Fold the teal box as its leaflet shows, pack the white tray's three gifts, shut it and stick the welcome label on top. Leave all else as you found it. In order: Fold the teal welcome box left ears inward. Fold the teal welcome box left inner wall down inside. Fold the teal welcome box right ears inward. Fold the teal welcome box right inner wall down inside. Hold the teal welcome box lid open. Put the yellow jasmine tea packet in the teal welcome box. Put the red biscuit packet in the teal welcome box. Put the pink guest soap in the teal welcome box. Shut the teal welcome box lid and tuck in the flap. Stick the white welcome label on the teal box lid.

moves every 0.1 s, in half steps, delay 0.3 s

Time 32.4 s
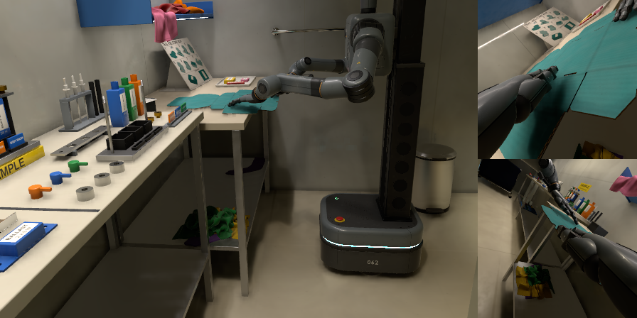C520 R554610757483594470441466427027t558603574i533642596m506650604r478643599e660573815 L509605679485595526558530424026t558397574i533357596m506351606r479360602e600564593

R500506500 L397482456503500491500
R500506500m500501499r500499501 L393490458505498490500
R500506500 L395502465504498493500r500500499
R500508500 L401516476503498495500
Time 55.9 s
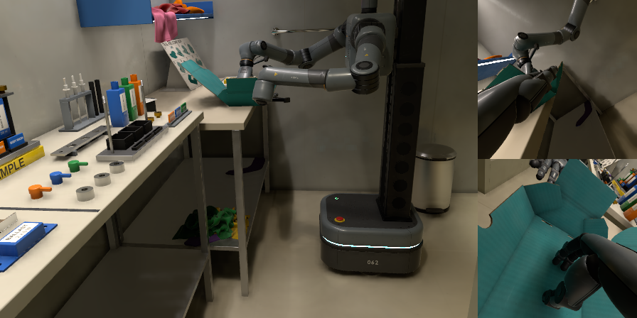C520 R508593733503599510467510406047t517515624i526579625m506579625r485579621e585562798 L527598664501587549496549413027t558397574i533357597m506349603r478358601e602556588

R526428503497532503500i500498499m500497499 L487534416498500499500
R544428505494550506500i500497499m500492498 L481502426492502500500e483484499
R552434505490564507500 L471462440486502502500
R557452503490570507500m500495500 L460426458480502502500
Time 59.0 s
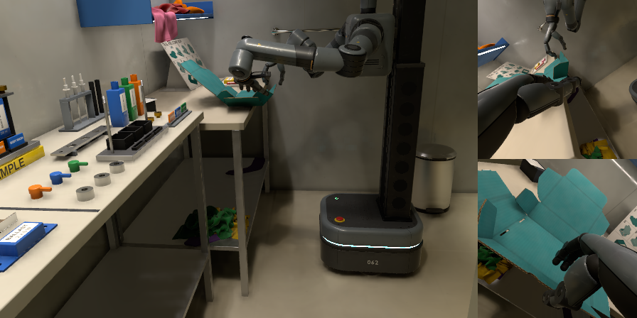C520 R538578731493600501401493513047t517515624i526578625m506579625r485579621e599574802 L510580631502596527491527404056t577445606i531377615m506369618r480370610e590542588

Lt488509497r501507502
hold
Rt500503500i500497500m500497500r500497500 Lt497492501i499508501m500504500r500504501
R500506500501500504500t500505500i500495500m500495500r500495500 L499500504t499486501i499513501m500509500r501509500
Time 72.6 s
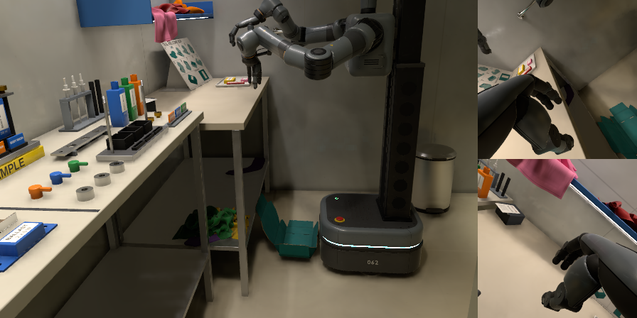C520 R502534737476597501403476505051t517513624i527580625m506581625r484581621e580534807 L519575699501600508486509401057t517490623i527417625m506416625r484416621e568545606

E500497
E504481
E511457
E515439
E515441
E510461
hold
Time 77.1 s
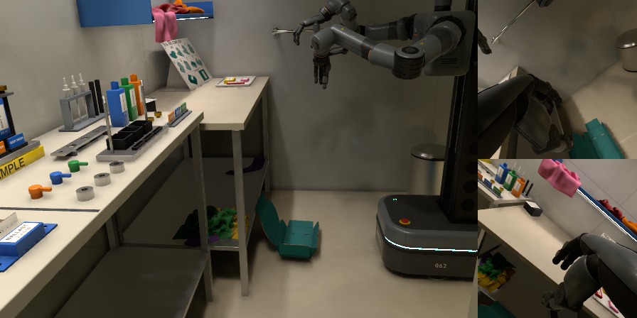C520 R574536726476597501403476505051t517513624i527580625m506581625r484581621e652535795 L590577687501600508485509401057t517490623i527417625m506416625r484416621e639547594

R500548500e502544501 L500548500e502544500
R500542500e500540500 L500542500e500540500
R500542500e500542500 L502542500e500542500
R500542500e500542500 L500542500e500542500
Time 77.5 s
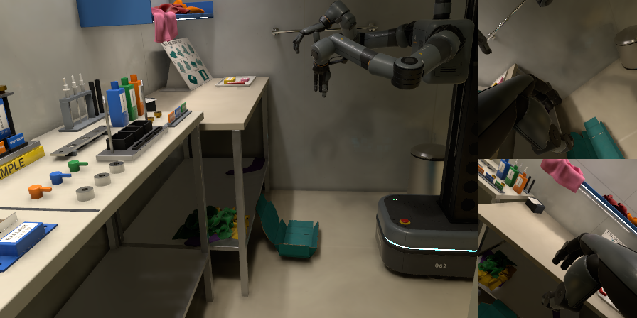C520 R574545726476597501403476505051t517513624i527580625m506581625r484581621e652544795 L590586687501600508486509401057t517490623i527417625m506416625r484416621e640555594

R500542500e500542500 L500542500e500542500
R500538500e500540500 L500538500e500540500
R500538500e500540500 L502540500e500540500
R500538500e500540500 L500540500e500540500
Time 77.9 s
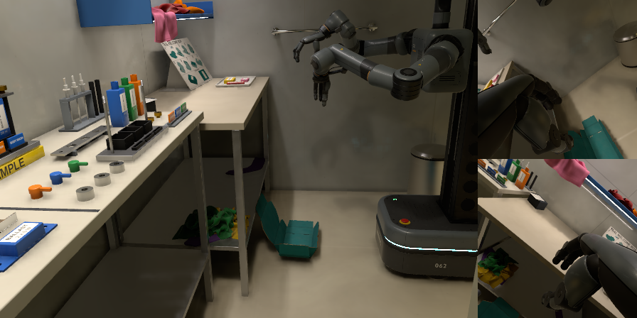C520 R574555726476597501403476505051t517513624i527580625m506581625r484581621e652553796 L590596687501600509485509401057t517490623i527417625m506416625r484416621e640564594

R500538500e500540500 L500538500e500538500
R500538500e500538500 L500536500e500538500
R502538500e500538500 L500536500e500538500
R502536500e500538500 L500536500e500538500
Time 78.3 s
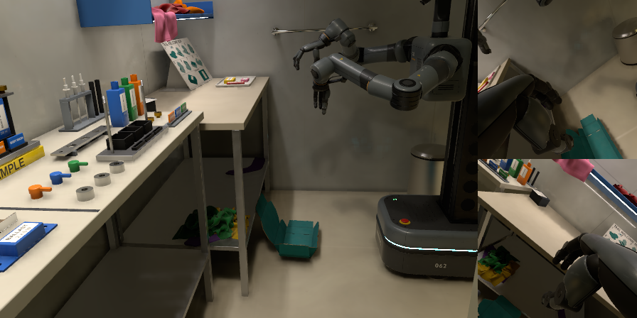C520 R574563726476597501403476505051t517513624i527580625m506581625r484581621e652562795 L590605687501600509485509401057t517490623i527417625m506416625r484416621e640573594

R500536500e500536500 L500536500e500536500
R500536500e500536500 L500536502e500536500
R500536500e500536500 L500536500e500536500
R500534500e500536500 L500536500e500536500
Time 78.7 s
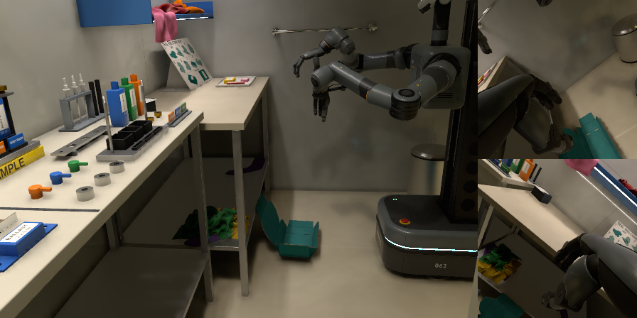C520 R574572726476597501403476505051t517513624i527580625m506581625r484581621e652570795 L590613687501600508485509401057t517490623i527417625m506416625r484416621e640581594

R500534500e500536500 L502536500e500536500
R500536500e500536500 L502536500e500536500
R500538500e500536502 L500536500e500538500
R500540500e500538502 L500538500e500540500
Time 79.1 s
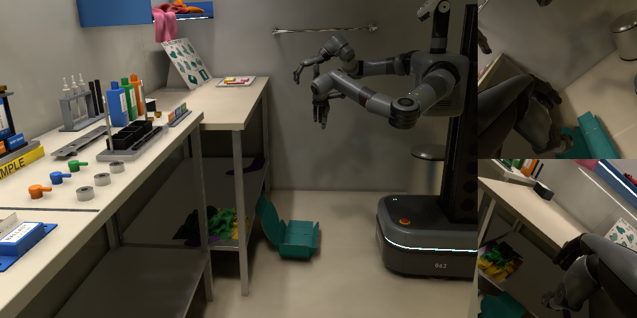C520 R574580726476597501403476505051t517513624i527580625m506581625r484581621e652578795 L590621687501600508485509401057t517490623i527417625m506416625r484416621e640589595

R500538500e500540500 L500540500e500540500
R500538500e500540500 L500540500e500538500
R500536500e500538500 L500536500e500536500
R502536500e500538500 L500534500e500536500
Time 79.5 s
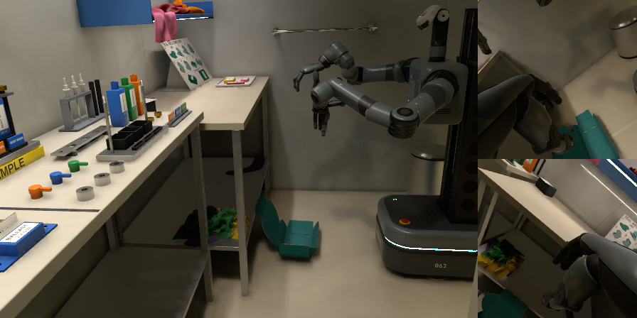C520 R574588726476597501403476505051t517513624i527580625m506581625r484581621e652586796 L590629687501600508485509401057t517490623i527417625m506416625r484416621e640597594

R502532500e500534500 L500530500e498534500
R500524500e498530499 L500524500e498532500
R500514502e498520499 L500514500e498522500
hold
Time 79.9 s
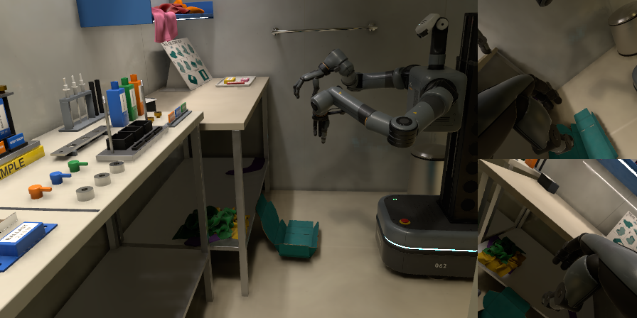C520 R574596726476597501403476505051t517513624i527580625m506581625r484581621e652594795 L590637687501600508485509401057t517490623i527417625m506416625r484416621e640606594

hold
R500500500
hold
L500502500
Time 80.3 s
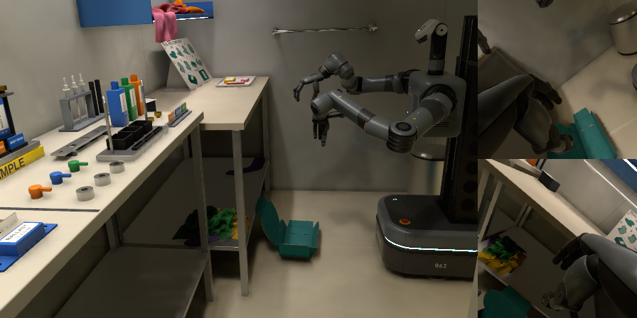C520 R574598726476597501403476505051t517513624i527580625m506581625r484581621e652599795 L590639687501600508485509401057t517490623i527417625m506416625r484416621e639610595

R500502500 L500502500
R500506500 L500506500
R500516500e500514500 L500516500e500514500
R500524500e500526500 L500526500e500526500
R500532500e500534500 L500534500e500534500
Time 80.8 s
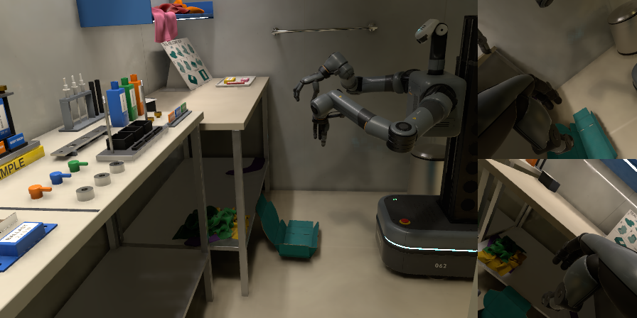C520 R574598726476597501403476505051t517513624i527580625m506581625r484581621e652599795 L590639687501600508485509401057t517490623i527417625m506416625r484416621e639610595

R500540500e500538500 L500540500e500538500
R502548500e502544501 L502548500e502544500
R500548500e502544501 L500548500e502542500
R500540500e500540500 L500540500e500538500
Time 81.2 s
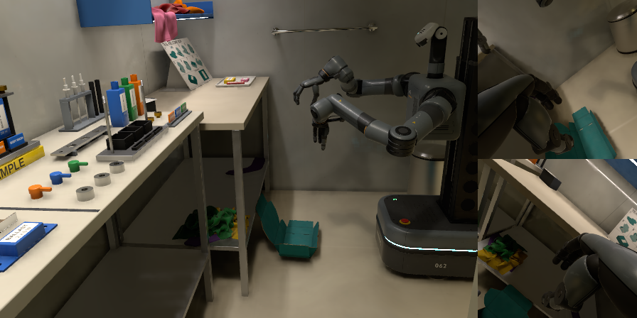C520 R574604726476597501403476505051t517513624i527580625m506581625r484581621e652604795 L590645687501600508485509401057t517490623i527417625m506416625r484416621e639615595

R500538500e500538500 L500536500e500538500
R500536500e500536500 L500536500e500538500
R500538500e500538500 L500538500e500538500
R500538500e500538500 L500538500e500538500
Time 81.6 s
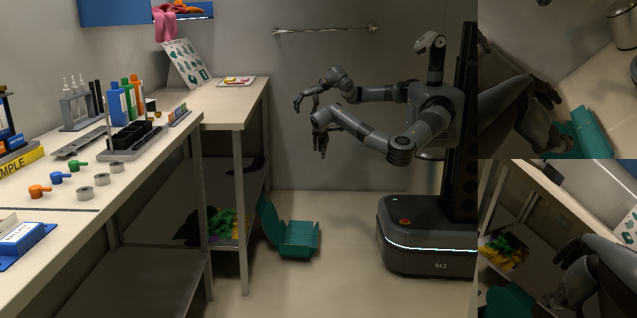C520 R574614726476597501403476505051t517513624i527580625m506581625r484581621e653613796 L590655687501600509485509401057t517490623i527417625m506416625r484416621e640624594

R500536500e500538500 L502538500e500538500
R500536500e500538500 L502536500e500538500
R500536500e500538500 L500536500e500538500
R500536500e500538500 L500536500e498536500
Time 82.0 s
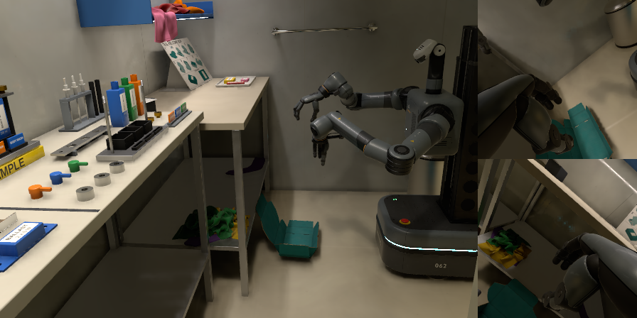C520 R574622726476597501403476505051t517513624i527580625m506581625r484581621e653621796 L590663687501600509485509401057t517490623i527417625m506416625r484416621e640632594

R500540500e500540500 L500540500e500540500
R500540500e500540500 L500540500e500540500
R500538500e500540500 L500538500e500540500
R500540500e500540500 L500540500e500540500
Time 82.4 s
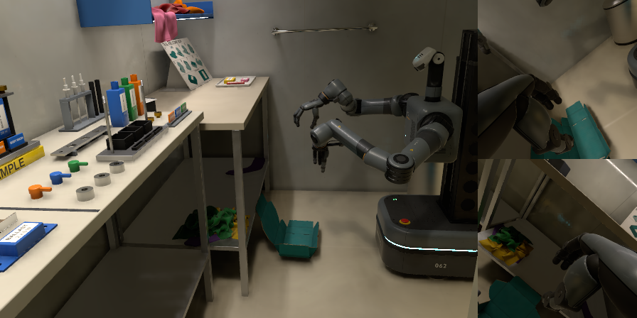C520 R574630726476597501403476505051t517513624i527580625m506581625r484581621e652630796 L590671687501600508485509401057t517490623i527417625m506416625r484416621e640641594

R500542500e500540500 L500542500e500540500
R500542500e500540500 L500542500e500540500
R502540500e500540500 L500540500e500540500
R502538500e500540500 L500538500e500540500
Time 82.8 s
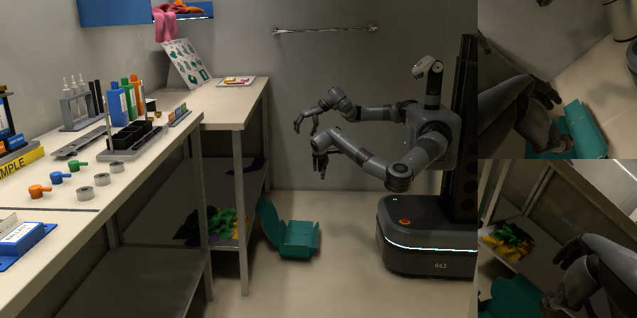C520 R574639726476597501403476505051t517513624i527580625m506581625r484581621e652638795 L590680687501600509485509401057t517490623i527417625m506416625r484416621e640650594

R500538500e500540500 L500538500e500540500
R500538500e500538500 L500538500e500540500
R500538500e500540500 L500538500e500540500
R500540500e500540500 L500540500e500540500
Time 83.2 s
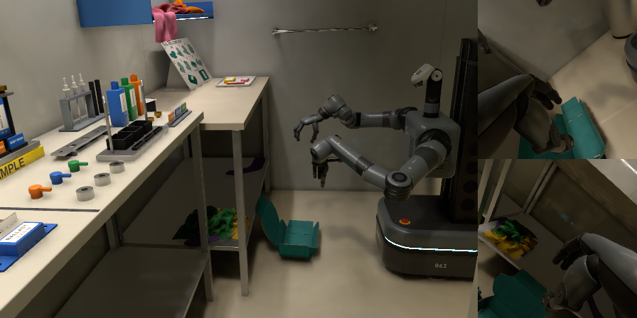C520 R574648726476597501403476505051t517513624i527580625m506581625r484581621e653647796 L590689687501600508485509401057t517490623i527417625m506416625r484416621e640658594

R500536500e500538500 L500536502e500538500
R500530500e498534499 L500530500e498534500
R500520500e498526499 L500520500e498528500
R500510500e498512499 L500510500
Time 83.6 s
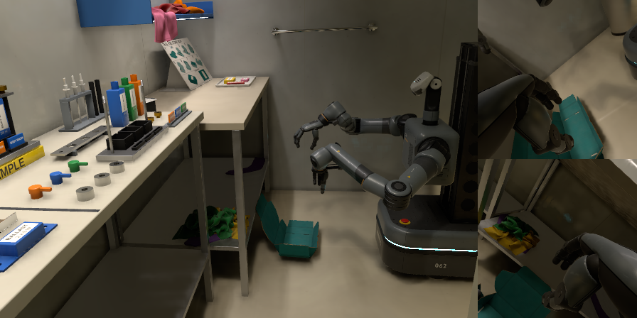C520 R574656726476597501403476505051t517513624i527580625m506581625r484581621e652656796 L590697687501600509485509401057t517490623i527417625m506416625r484416621e640667594

hold
hold
hold
hold
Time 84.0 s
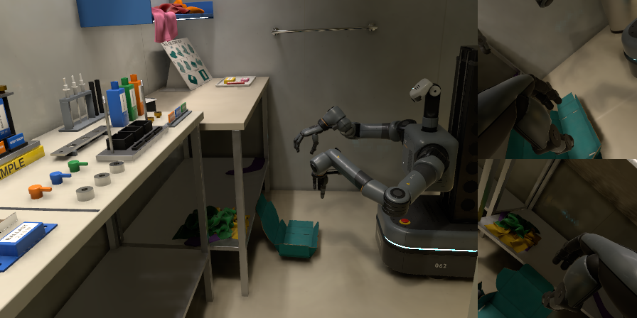C520 R574661726476597501403476505051t517513624i527580625m506581625r484581621e652661795 L590702687501600508485509401057t517490623i527417625m506416625r484416621e639673595

R502504500t500501500i500499500m500499500 L500504500t500499501m500501500
R504520501500502498500t500504500i500498500r500498500 L493518497501500504500t500495500i500504499m500505499r500505500
R509542504t501513499i499493499m500496499 L485536495504500507500m500505500
R516570507499504496500t500504500i500498500m500498500r500498500 L475560491505500511500i500504500m500504500
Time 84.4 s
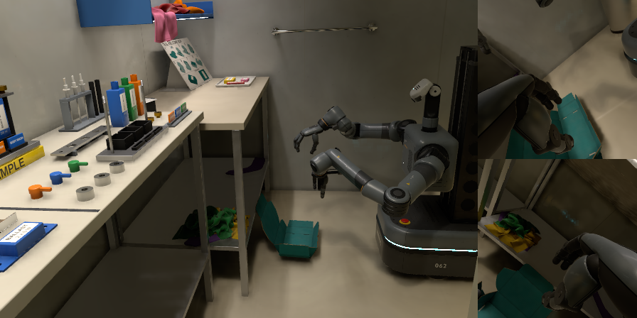C520 R574661726476597501403476505051t517513624i527580625m506581625r484581621e652661795 L590702687501600508485509401057t517490623i527417625m506416625r484416621e639673595

R522594507499506494500t500498500i500501500 L466578487506498515500t500491499i500505500m500502500
R523608509500506492500 L462588486506498517500t500499500i500501500
R525608509500506492500 L460590487507498519500
R525608509498506492500e532540515 L460590487508500519500
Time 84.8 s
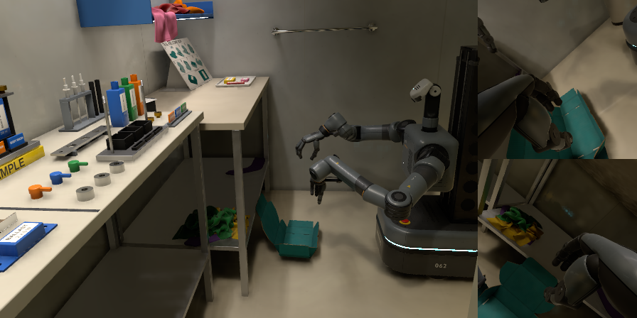C520 R577672727478598501403478507040t517520623i526576625m506578624r485579621e654666797 L586711686495599511485510402048t517485623i526421625m506421625r485421621e641676594

R525610509498506492500e532538513 L460592487508500519500
R525608509498506492500e531540509 L460590489507498519500e513534511
R527610508498506492500e532540505 L462592486507498519500e512534516
R525610511500506492500 L462590486507498519500e509536522
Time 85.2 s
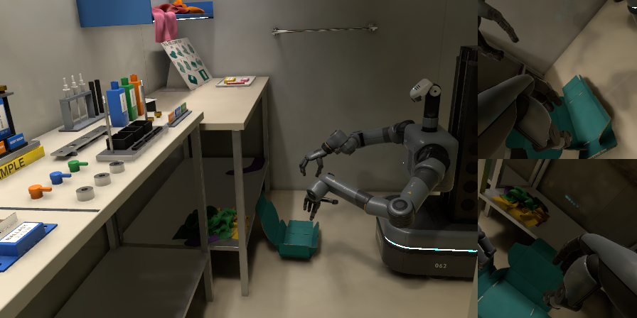C520 R582696729484599501402484512046t517515624i526578625m506578625r485579621e661676800 L577731684482597517484514402046t517484623i526422624m506421624r485421621e645685595

R525610511500506492500 L462590488506498517500
R525610509498508492500 L464584494506500515500
R524608507498506492500 L469574501505500511500
R522606507498506492500e523532495 L477554505
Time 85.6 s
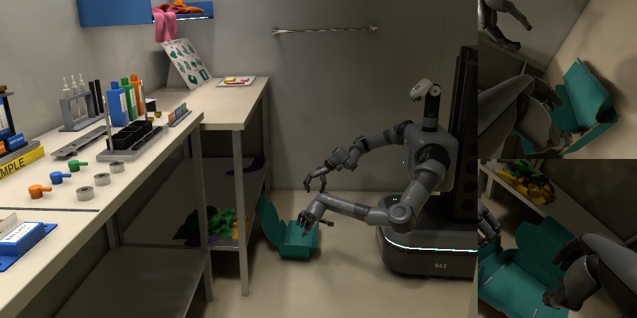C520 R588720731490599501402490516047t517515624i526579625m506578625r485579621e668684802 L568751681469593522483517403046t517484623i526421624m506421624r485421621e647692599

R520602508499506494500e519528493 L483536508
R514592505499504496500 L491518506
R509584502 L497506503
R502576501 L500500500
